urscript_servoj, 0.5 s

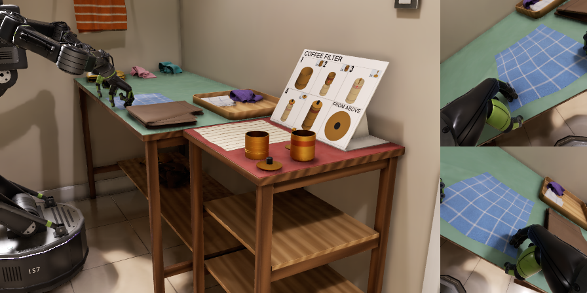R joints 60 54 -81 118 42 -66 73, 434 -168 801, -13 15 -98, 99 1 -13, 39, tips 15 20 124, 24 74 125, 6 75 126, -10 40 66, -22 39 60. L joints 77 34 -103 115 41 -69 96, 433 61 800, -12 -14 -98, -99 -1 12, 39, tips 15 -20 124, 24 -73 125, 6 -74 126, -10 -40 66, -21 -39 59. Torso joints 379. Base. Camera -54 -2078 1243, 43 85 -31, 89 -46 -1
servoj([1.0472, 0.9478, -1.4210, 2.0646, 0.7376, -1.1468, 1.2823]) # right
rq_move(150) # right
set_thumb([0.015, 0.020, 0.124]) # right
set_index([0.024, 0.074, 0.125]) # right
set_middle([0.006, 0.075, 0.126]) # right
set_ring([-0.010, 0.040, 0.066]) # right
set_little([-0.022, 0.039, 0.060]) # right
servoj([1.3496, 0.5974, -1.7900, 1.9987, 0.7100, -1.2129, 1.6837]) # left
rq_move(153) # left
set_thumb([0.015, -0.020, 0.124]) # left
set_index([0.024, -0.073, 0.125]) # left
set_middle([0.006, -0.074, 0.126]) # left
set_ring([-0.010, -0.040, 0.066]) # left
set_little([-0.021, -0.039, 0.059]) # left
set_torso([0.379])
set_base([0.000, 0.000, 0.0000])

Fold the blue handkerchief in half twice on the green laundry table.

servoj([1.0465, 0.9476, -1.4223, 2.0627, 0.7425, -1.1476, 1.2807]) # right
rq_move(149) # right
set_index([0.023, 0.074, 0.125]) # right
set_middle([0.006, 0.075, 0.125]) # right
set_ring([-0.009, 0.040, 0.066]) # right
set_little([-0.021, 0.039, 0.059]) # right
servoj([1.3485, 0.5970, -1.7907, 1.9969, 0.7149, -1.2119, 1.6822]) # left
rq_move(152) # left
set_thumb([0.015, -0.021, 0.124]) # left
set_middle([0.007, -0.075, 0.125]) # left
set_base([-0.001, 0.000, 0.0000])
